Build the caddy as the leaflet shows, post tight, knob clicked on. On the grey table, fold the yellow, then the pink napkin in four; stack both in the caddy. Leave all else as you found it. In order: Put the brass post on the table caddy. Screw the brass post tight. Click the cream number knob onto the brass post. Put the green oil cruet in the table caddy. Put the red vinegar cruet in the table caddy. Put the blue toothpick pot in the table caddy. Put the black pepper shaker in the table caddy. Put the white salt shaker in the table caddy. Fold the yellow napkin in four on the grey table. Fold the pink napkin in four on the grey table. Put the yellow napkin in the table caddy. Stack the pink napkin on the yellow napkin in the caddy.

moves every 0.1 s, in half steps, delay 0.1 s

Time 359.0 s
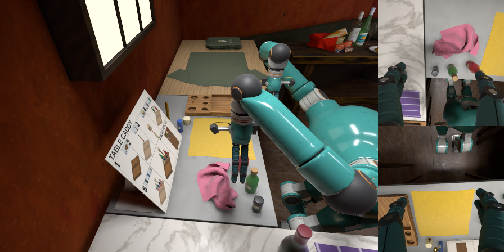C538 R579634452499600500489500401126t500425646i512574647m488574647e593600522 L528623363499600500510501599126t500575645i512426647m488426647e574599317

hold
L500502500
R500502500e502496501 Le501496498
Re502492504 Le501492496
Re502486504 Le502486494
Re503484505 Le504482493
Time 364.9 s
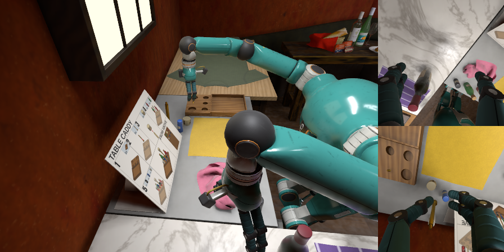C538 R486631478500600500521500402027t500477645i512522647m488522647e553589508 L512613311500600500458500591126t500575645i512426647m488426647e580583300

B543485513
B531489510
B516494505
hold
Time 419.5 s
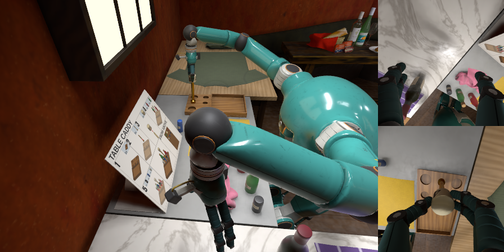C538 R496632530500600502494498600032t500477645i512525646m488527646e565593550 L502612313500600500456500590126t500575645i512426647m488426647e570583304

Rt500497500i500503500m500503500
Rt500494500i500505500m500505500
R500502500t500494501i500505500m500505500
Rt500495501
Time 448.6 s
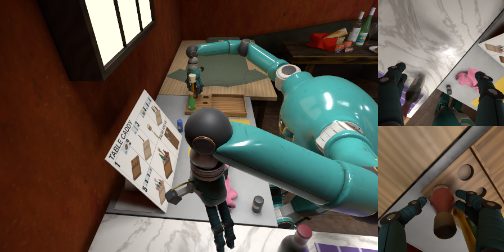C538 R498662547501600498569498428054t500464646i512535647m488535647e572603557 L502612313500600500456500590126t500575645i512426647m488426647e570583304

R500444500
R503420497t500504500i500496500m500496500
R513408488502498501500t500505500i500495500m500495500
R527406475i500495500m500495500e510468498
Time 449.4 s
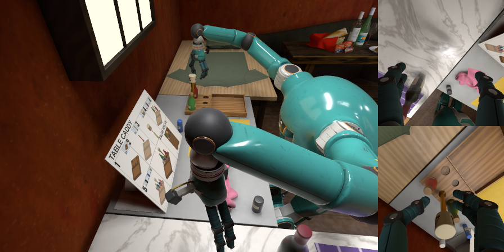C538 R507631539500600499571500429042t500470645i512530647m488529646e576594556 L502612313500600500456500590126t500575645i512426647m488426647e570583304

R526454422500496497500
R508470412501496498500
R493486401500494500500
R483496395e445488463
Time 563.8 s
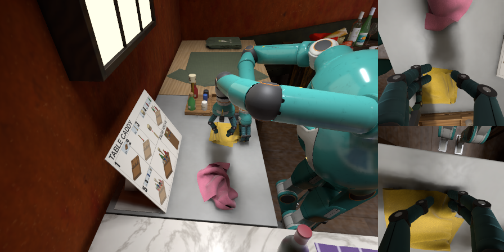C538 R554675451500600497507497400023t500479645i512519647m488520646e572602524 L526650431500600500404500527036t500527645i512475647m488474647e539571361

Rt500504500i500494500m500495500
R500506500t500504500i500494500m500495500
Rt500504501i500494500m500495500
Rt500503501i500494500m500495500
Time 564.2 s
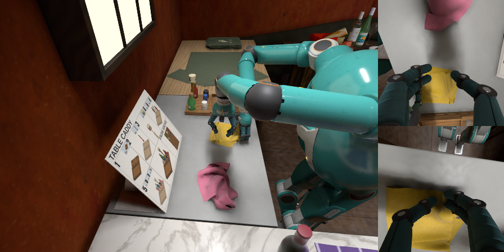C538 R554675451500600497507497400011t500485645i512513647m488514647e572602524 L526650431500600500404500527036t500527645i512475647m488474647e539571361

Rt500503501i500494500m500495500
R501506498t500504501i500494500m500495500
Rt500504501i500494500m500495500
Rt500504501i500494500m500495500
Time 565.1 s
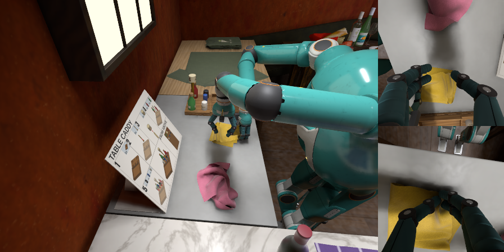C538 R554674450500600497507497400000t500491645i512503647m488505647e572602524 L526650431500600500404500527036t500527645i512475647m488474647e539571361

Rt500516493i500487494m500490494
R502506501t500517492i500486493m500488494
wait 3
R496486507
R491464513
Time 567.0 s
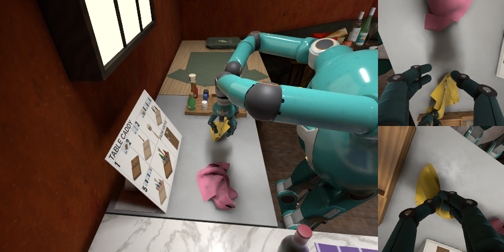C538 R540655467500600500543500410000t500493645i512503647m488505647e577587531 L526650431500600500404500527036t500527645i512475647m488474647e539571361

hold
R500502500
hold
R500502500
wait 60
L505500504505498504500i500501500
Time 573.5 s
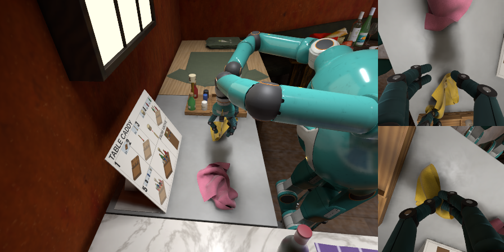C538 R540655467500600500543500410000t500493645i512503647m488505647e577587531 L526650431500600500404500527036t500527645i512475647m488474647e539571361

L511500509511492509500t500497499i500503499m500503499
L518502516517486514500t500501500i500501500m500501500
L523502520521484518500t500497499i500503499m500503499
L526502522524482518500t500500501i500499501m500499501
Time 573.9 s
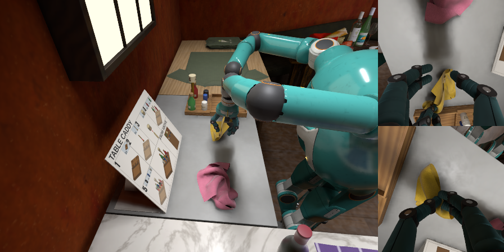C538 R540655467500600500543500410000t500493645i512503647m488505647e577587531 L529650434492599509403490520034t500526645i512476646m488475646e540569359

L529502522525480519500
L529502522525480519500
L526502522525482519500i500499500
L526504522525482519500
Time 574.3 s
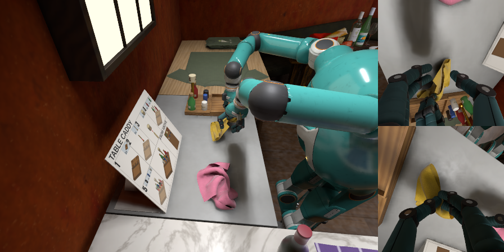C538 R540655467500600500543500410000t500493645i512503647m488505647e577587531 L534650439475594525404474503034t500526646i512475647m488474647e540568356

L526504522524482518500
L521502518518484516500
L514500515514488512500
hold
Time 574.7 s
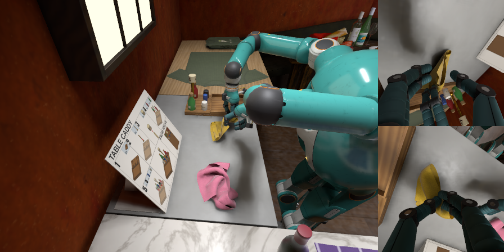C538 R540655467500600500543500410000t500493645i512503647m488505647e577587531 L539651444460585535408463487035t500526646i512475647m488474647e539572358

L502500501
L500500500502500501500
hold
hold
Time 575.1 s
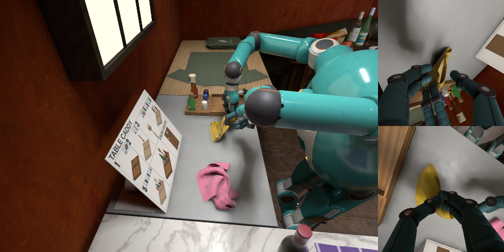C538 R540655467500600500543500410000t500493645i512503647m488505647e577587531 L539650444458583537409461484035t500526646i512475647m488474647e539573359

hold
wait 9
L492512509t500497500i500503500m500504500e499502510
L484526518t500496499i500503499m500504499
L482532524t500497500i500504500m500504500
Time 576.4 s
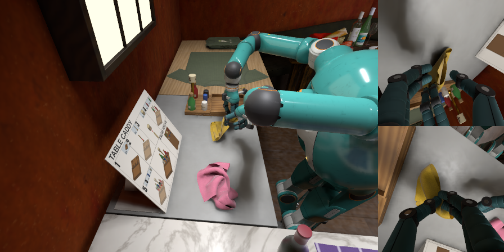C538 R540655467500600500543500410000t500493645i512503647m488505647e577587531 L538652445458583537409461484032t500525646i512476647m488476647e539574359

L482530521t500498499i500502499m500502499
L486528517t500493498i500506498m500506498
L488522511t500496500i500505500m500505500
L495512506t500497501i500503501
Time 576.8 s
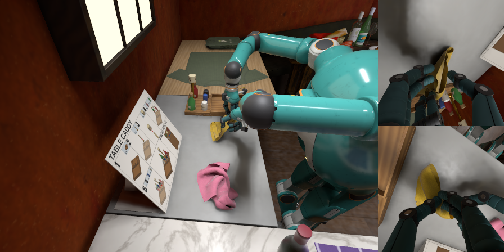C538 R540655467500600500543500410000t500493645i512503647m488505647e577587531 L535659450458583537409461484021t500519644i512481645m488481646e539579363

L497504503t500498501i500503501m500503501
Lt500496500i500504500m500504500
Lt500496500i500505500m500505500
Lt500496500i500505500m500505500
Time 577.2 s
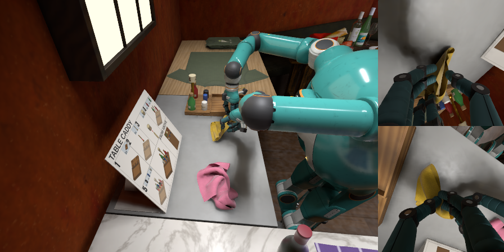C538 R540655467500600500543500410000t500493645i512503647m488505647e577587531 L534660450458583537409461484014t500516645i512485646m488485646e539581364

Lt500496500i500505500m500505500
Lt500496500i500505500m500505500
Lt500496500i500505500m500505500
Lt500496500i500505500m500505500
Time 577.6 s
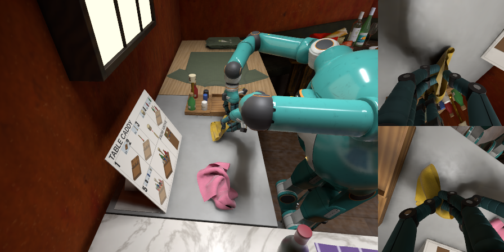C538 R540655467500600500543500410000t500493645i512503647m488505647e577587531 L534660450458583537409461484002t500510645i512491647m488492647e539581364

Lt500496500i500505500m500505500
Lt500496500i500505500m500505500
Lt500495500i500506500m500506500
Lt500494499
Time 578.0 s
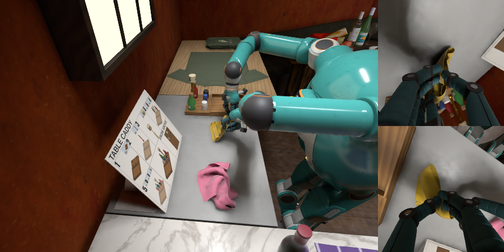C538 R540655467500600500543500410000t500493645i512503647m488505647e577587531 L534660450458583537409461484000t500508646i512495648m488495648e539581364

Lt500494497i500506497m500506497
Lt500487494i500511495m500511495
Lt500482491i500515493m500515493
Lt500482491i500514493m500515493
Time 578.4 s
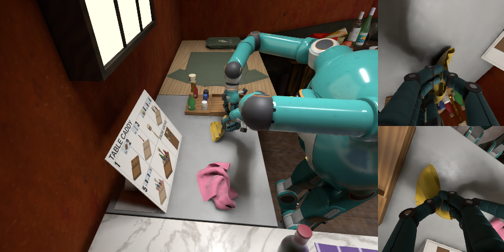C538 R540655467500600500543500410000t500493645i512503647m488505647e577587531 L534660450458583537409461484000t500507646i512497647m488496648e539581364

hold
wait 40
R500498500500498500500 L500498497500500497500
R497492503500492500500 L498484487497500495500e501476490
R495482506500488500500 L495470475494502489500e503458479
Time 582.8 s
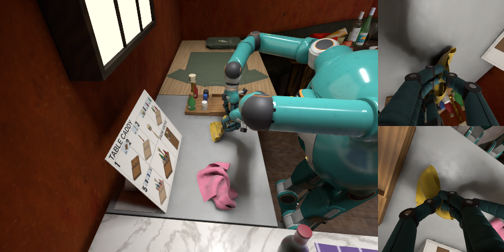C538 R540655467500600500543500410000t500493645i512503647m488505647e577587531 L534660450459583537409462484000t500506646i512498647m488497648e539580364

R492474509500484500500 L495458466491502486500e503450469
R491472511500480500500 L492452461492504485500e506448460
R488468514500478500500 L489450461490504484500
R483456517500478500500 L485444466490506484500
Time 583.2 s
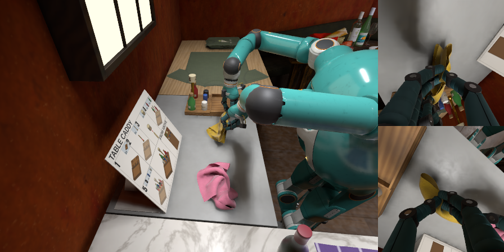C538 R539650469500600500554500416000t500493645i512503647m488505647e577585532 L533652443467589533406469488000t500507646i512498647m488497648e539570357

R476442524500472500500 L477436469492508482500
R471430530498468499500 L468426470494510479500
R466422534500464500500e507460501 L464418471494512479500
R464418532500464500500e503460497 L461416474496514480500
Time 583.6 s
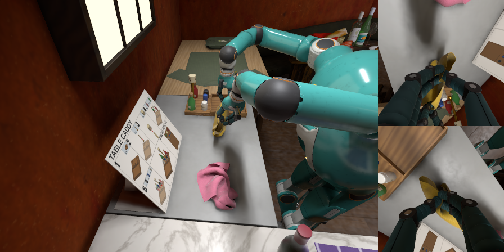C538 R534638474500600500570500428000t500493645i512502647m488505647e579579533 L528638436481594528402482495000t500507646i512499647m488497648e542562348

R462412528500466500500e498464493 L462412480494514482500
R464412527500468500500e495466488 L461412484492512485500
R463408524500470500500 L461406490494512489500
R467412519500472500500 L466412494494510492500
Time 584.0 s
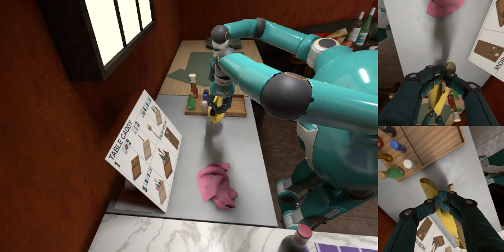C538 R525616481501600500587500451000t500493645i512502647m488505647e579569531 L519616430497597525400495506000t500507646i512499646m488497648e544555346

R474434515500478500500 L471434496492508493500
R481452510502486501500 L479450497495506496500
R490474505502492501500 L490476499
L497490500
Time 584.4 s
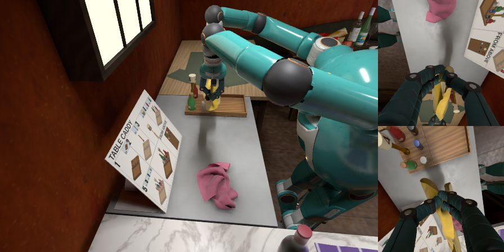C538 R520604484501600500593499463000t500493645i512502647m488505647e577565528 L514604429503598521401500511000t500507646i512499646m488497648e544553351

R500500500500500500500
R500500500
hold
hold
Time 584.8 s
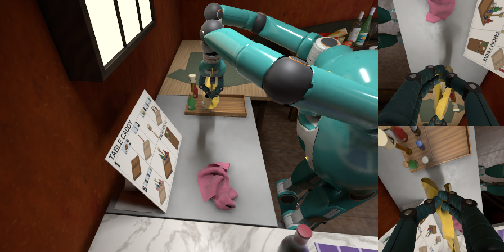C538 R520603484501600500593499464000t500493645i512502647m488505647e577565527 L514602430502598521401500511000t500507646i512499646m488497648e545552351

L498502499
L497502500498500499500
hold
hold
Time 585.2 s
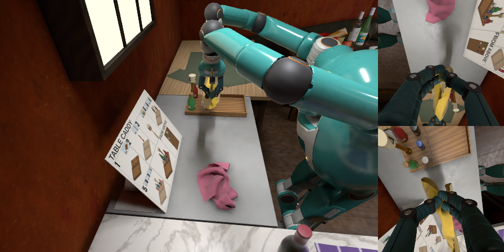C538 R520603484501600500593500464000t500493645i512502647m488505647e576565527 L513603429503598520401501511000t500507646i512499646m488497648e544553352

hold
hold
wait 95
R502500504497500500500 L506484511503500505500
R504500511496500502500 L514466523508498509500
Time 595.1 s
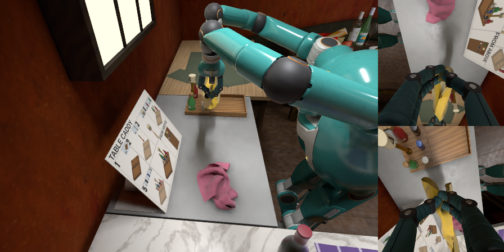C538 R520603484501600500593499464000t500493645i512502647m488505647e577565527 L513602430503598521401500511000t500507646i512499646m488497648e544553352

R508498518493500502500 L523446538512498516500
R511500520492500501500 L528432550516498519500
R512500523492500501500 L530422557517498523500
R512500526490500502500 L531420559517496523500
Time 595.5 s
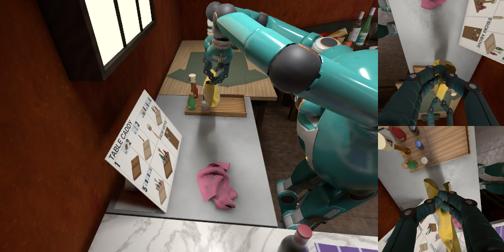C538 R521603488500600495593498464000t500493645i512502647m488505647e580566531 L518590439490595530401487509000t500506646i512499646m488497648e547547352

R512500523490500502500 L531420559517496523500
R510500522492500501500 L529426555517498520500
R508498518493500499500 L523442544514498517500
R507500514494500500500t500514493i500488494m500489495 L515460529511498512500
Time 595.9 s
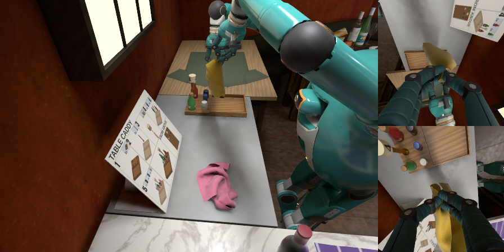C538 R524603493499599488593497464000t500493645i512502647m488505647e585567536 L524573451474587541405470504000t500506646i512499646m488496648e552538356

Rt500507496i500496496m500496497 L508478515
Rt500492499i500511499m500510499
Rt500482500i500519499m500518500
Rt500480501i500522500m500519501
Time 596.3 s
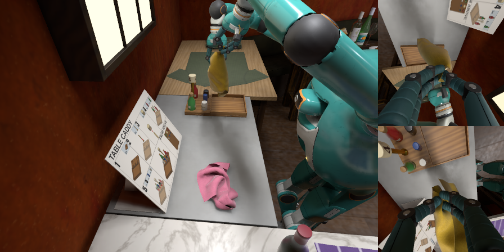C538 R524603494498599486593497464001t500490644i512507646m488509645e587567537 L526569454471585544406466503000t500506646i512499646m488496648e554535357

Rt500487501i500515501m500513501
Rt500495500m500505500
Rt500499500i500502500
hold
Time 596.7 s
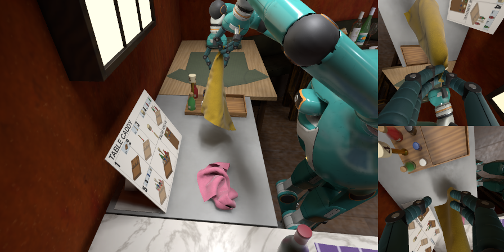C538 R524603494498599486593497464034t500474645i512525647m488525647e587567537 L526569454471585544406466503000t500506646i512499646m488496648e554535357

hold
hold
hold
hold
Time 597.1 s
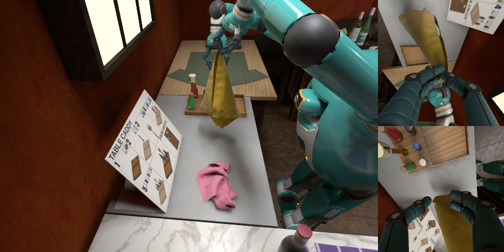C538 R524603494498599486593497464034t500473645i512525646m488525646e587567537 L525569454471585544406466503000t500506646i512499646m488496648e554535357

hold
hold
hold
hold
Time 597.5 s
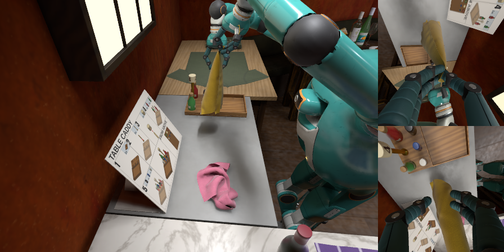C538 R524603494498599486593497464034t500473645i512525646m488525646e587567537 L525569454471585544406466503000t500506646i512499646m488496648e554535357

hold
R502498501
R509496508
R518492516
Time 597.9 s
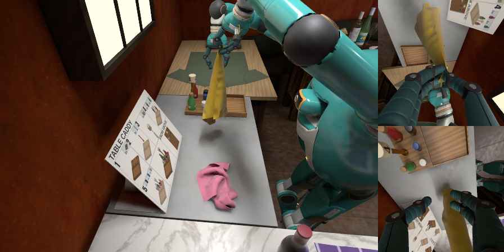C538 R525602494498599486593497464034t500473645i512525646m488525646e587567537 L525569454471585544406466503000t500506646i512499646m488496648e554535357

R524490521
R526488522
R518492513
Re506494502
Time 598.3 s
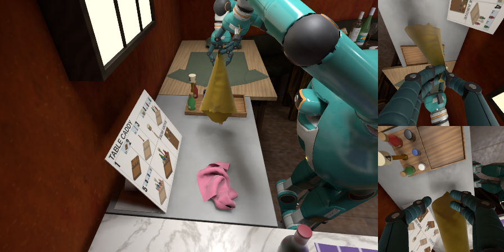C538 R530600498498599486593497464034t500473645i512525646m488525646e592566540 L526569454471585544406466503000t500506646i512499646m488496648e554535357

Le504494498
hold
hold
hold
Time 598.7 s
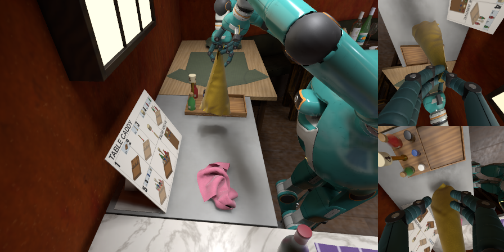C538 R530600498498599486593497464034t500473645i512525646m488525646e593566541 L525569454471585544406466503000t500506646i512499646m488496648e554534357

hold
hold
hold
hold
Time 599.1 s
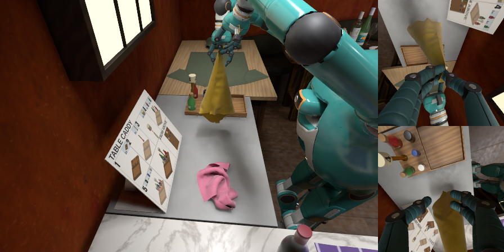C538 R530600498498599486593497464034t500473645i512525646m488525646e593566541 L525569454471585544406466503000t500506646i512499646m488496648e554534357

hold
hold
hold
hold
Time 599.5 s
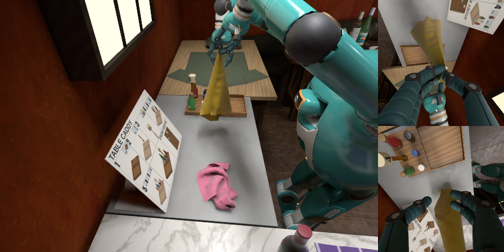C538 R530600498498599486593497464034t500473645i512525646m488525646e593566541 L525569454471585544406466503000t500506646i512499646m488496648e554534357

hold
hold
hold
hold
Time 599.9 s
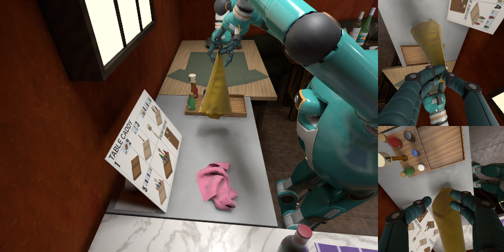C538 R530600498498599486593497464034t500473645i512525646m488525646e593566541 L525569454471585544406466503000t500506646i512499646m488496648e554534357

hold
hold
hold
hold
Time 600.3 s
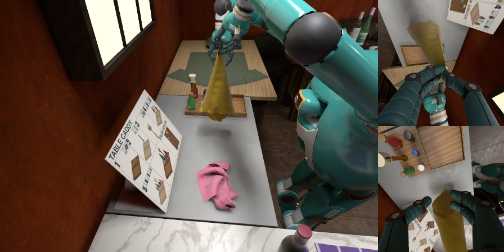C538 R530600498498599486593497464034t500473645i512525646m488525646e593566541 L525569454471585544406466503000t500506646i512499646m488496648e554534357

hold
hold
hold
hold
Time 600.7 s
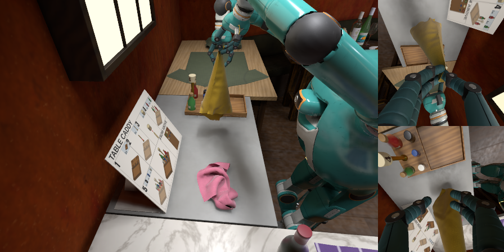C538 R530600498498599486593497464034t500473645i512525646m488525646e593566541 L525569454471585544406466503000t500506646i512499646m488496648e554534357

hold
hold
hold
hold
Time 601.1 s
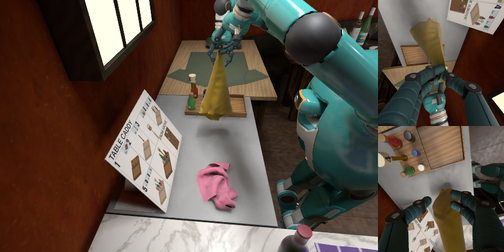C538 R530600498498599486593497464034t500473645i512525646m488525646e593566541 L525569454471585544406466503000t500506646i512499646m488496648e554534357

hold
hold
hold
hold
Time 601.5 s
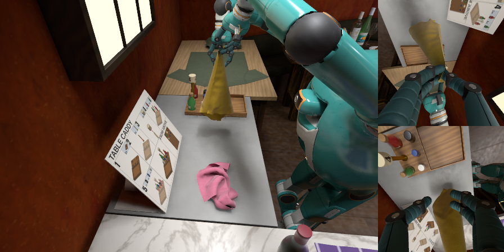C538 R530600498498599486593497464034t500473645i512525646m488525646e593566541 L525569454471585544406466503000t500506646i512499646m488496648e554534357

hold
hold
hold
hold
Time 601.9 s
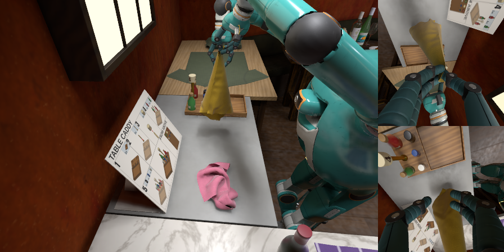C538 R530600498498599486593497464034t500473645i512525646m488525646e593566541 L525569454471585544406466503000t500506646i512499646m488496648e554534357

hold
hold
hold
hold
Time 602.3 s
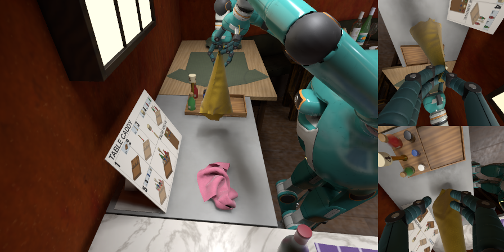C538 R530600498498599486593497464034t500473645i512525646m488525646e593566541 L525569454471585544406466503000t500506646i512499646m488496648e554534357

hold
hold
hold
hold
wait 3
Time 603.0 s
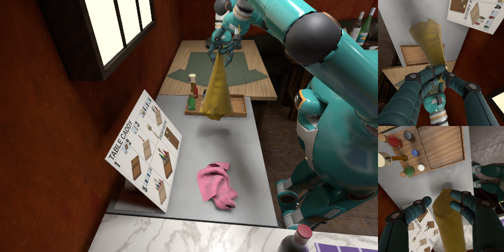C538 R530600498498599486593497464034t500473645i512525646m488525646e593566541 L525569454471585544406466503000t500506646i512499646m488496648e554534357

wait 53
L500500500499502502500
L501498498497508503500
L503496497496514505500
L504496493492522506500
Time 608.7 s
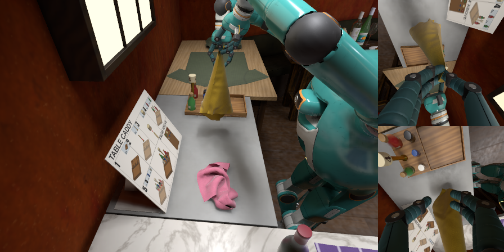C538 R530600498498599486593497464034t500473645i512525646m488525646e593566541 L526569454471585544406465505000t500506646i512499646m488496648e554534357

L506496490488528508500
L508494488488532508500
L509494489488536511500
L509496489488536511500
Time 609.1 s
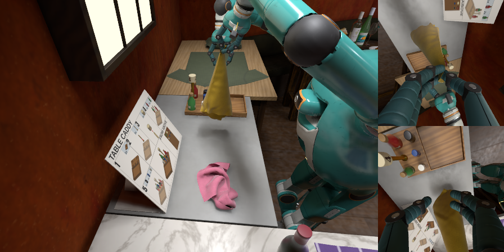C538 R530600498498599486593497464034t500473645i512525646m488525646e593566541 L527568452475587543411462526000t500506646i512499646m488496648e554535357

L509494489486534509500
L508494491486534509500
L508494491486536509500
L509496489486536509500
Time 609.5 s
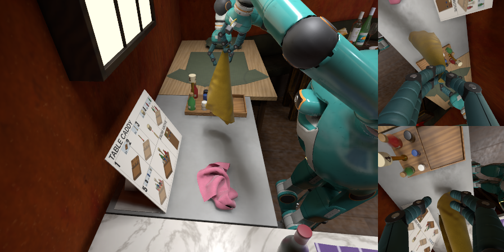C538 R530600498498599486593497464034t500473645i512525646m488525646e593566541 L529567450479589540425459552000t500506646i512500646m488496648e553536357

L509496489486534509500
L509494489486534509500
L509494489486534509500
L508496491486534509500
